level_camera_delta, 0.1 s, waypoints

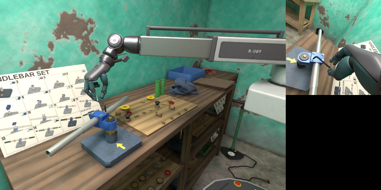R -178 251 634, 4 100 -6, -77 -1 -64, 18, tips 15 31 122, 24 64 123, 6 64 123, -8 31 78, -18 32 70. Base. Camera 433, 1 36 93, 100 -2 0

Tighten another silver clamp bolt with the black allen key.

R501499500499500500501t500499500r500500499l500500501 B500500500
